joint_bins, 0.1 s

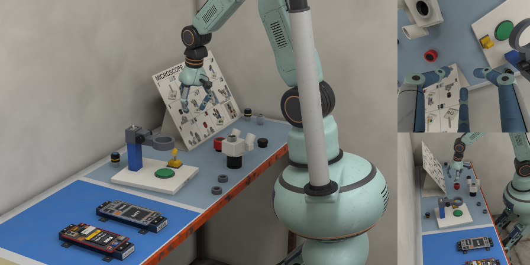R joints 24 8 117 3 38 -48, 386 -182 967, 12 -9 -99, 92 38 8, 48, tips 0 -37 146, 26 15 145, -25 15 146. Torso joints 236. Base. Camera -305 1759 1683, 30 -88 -37, -95 -32 -1

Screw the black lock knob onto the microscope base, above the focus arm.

141 128 134 138 122 96 65 128 128 128 128 128 128 128 128 128 128 128 128 128
